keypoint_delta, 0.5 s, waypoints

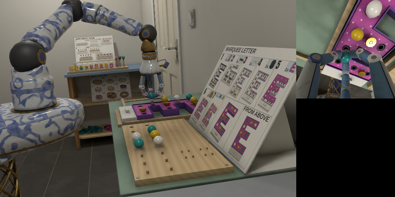R -2 246 1211, 0 100 1, 14 1 -99, 19, tips 0 -17 145, 15 9 145, -16 10 146. Base. Camera 304, -2 21 98, 100 7 0

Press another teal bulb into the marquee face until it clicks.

R502523500500499485496499515t500512494i486493492m516490491 B500500500
